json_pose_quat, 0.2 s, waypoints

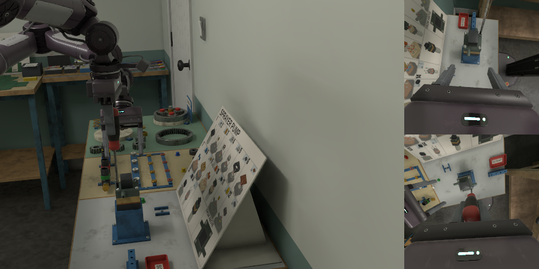R 439 31 301, 0 -1 -100, -9 -100 0, 29. L 453 159 187, 3 -57 -82, -100 -6 1, 78. Base. Camera 539 -1042 646, 10 94 -33, 99 -11 -3
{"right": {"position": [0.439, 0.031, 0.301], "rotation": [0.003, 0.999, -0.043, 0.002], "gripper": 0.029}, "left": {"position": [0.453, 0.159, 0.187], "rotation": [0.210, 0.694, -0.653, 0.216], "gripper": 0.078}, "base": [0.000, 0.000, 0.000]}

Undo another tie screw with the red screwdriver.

{"right": {"rotation": [0.004, 0.957, -0.290, 0.001], "gripper": 0.000}}
